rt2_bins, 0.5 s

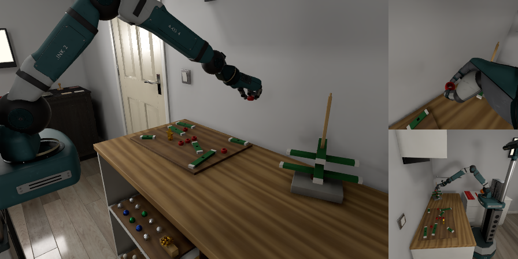R 769 -128 1098, 55 39 -74, 57 -82 -1, 12, tips 15 28 124, 15 65 125, 7 45 63. Base. Camera 26 -726 1322, 57 74 -35, 78 -62 -4

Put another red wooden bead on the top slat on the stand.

0 138 23 169 128 127 95 255 128 128 128 128 128 128 128 128 128 128 128 128
